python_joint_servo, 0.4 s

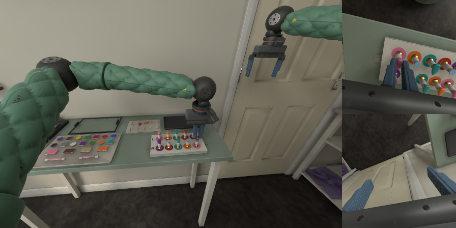R joints 129 50 -113 89 -66 99 -145, 801 -382 297, 0 0 -100, 0 100 0, 110. L joints 106 23 -96 116 -77 83 -80, 597 -82 77, 0 0 -100, -15 99 0, 12. Torso joints 448. Camera 153 3 433, 87 6 -49, 7 -100 0
right.servo_j([2.253, 0.874, -1.970, 1.545, -1.159, 1.721, -2.526])
right.gripper.move(0.110)
left.servo_j([1.854, 0.399, -1.681, 2.022, -1.340, 1.456, -1.399])
left.gripper.move(0.012)
torso.move(0.448)

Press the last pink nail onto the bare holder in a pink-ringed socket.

left.servo_j([1.846, 0.398, -1.687, 2.024, -1.351, 1.450, -1.394])
left.gripper.move(0.008)
